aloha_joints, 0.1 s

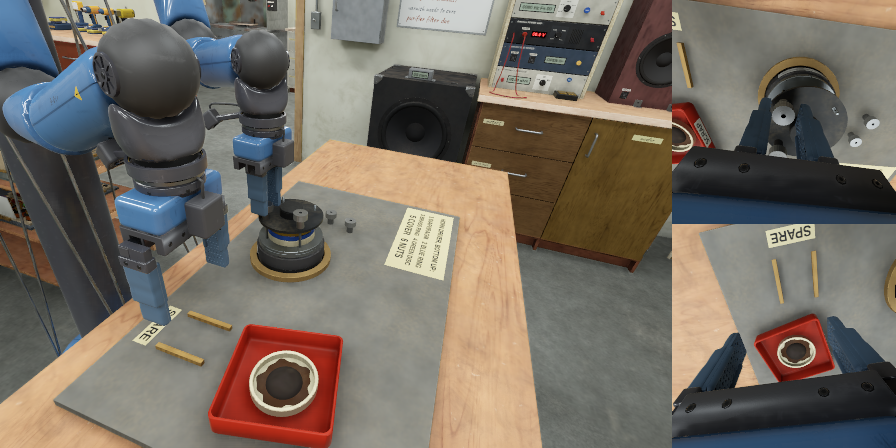R joints 25 10 103 0 -113 -16, 451 -386 1005, 0 0 -100, 15 99 0, 94. L joints -44 29 72 0 -100 31, 457 -152 987, 0 0 -100, 23 97 0, 30. Torso joints 825. Base. Camera 655 -673 1287, -12 84 -52, 98 18 7
[-0.775, 0.503, 1.249, -0.002, -1.753, 0.547, 0.32, 0.431, 0.178, 1.792, 0.002, -1.971, -0.275, 1.00, 0.825, 0.000, 0.000, 0.000]

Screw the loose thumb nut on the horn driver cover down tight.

[-0.774, 0.505, 1.247, -0.002, -1.754, 1.047, 0.32, 0.431, 0.178, 1.793, 0.002, -1.971, -0.275, 1.00, 0.825, 0.000, 0.000, 0.000]
